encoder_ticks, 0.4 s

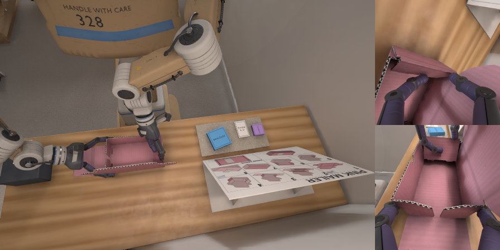R joints 61 35 -85 73 -40 27 125, 420 -105 39, 0 81 -59, 100 0 0, 120, tips 0 -68 146, 0 69 146. L joints 92 -10 -118 89 -74 -28 40, 439 70 69, 52 12 -85, 73 44 51, 37, tips 0 29 146, 0 -24 147. Torso joints 563. Base. Camera 618 104 754, -37 13 -92, 16 98 7
2738,2450,1075,2877,1592,2350,3470,120,0,-68,146,0,69,146,3093,1938,706,3055,1202,1729,2501,37,0,29,146,0,-24,147,563,0,0,2048

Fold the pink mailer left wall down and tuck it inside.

2738,2434,1079,2876,1592,2337,3477,80,0,-49,149,0,42,151,3084,1954,702,3047,1232,1736,2468,18,0,13,145,0,-20,147,562,0,0,2048
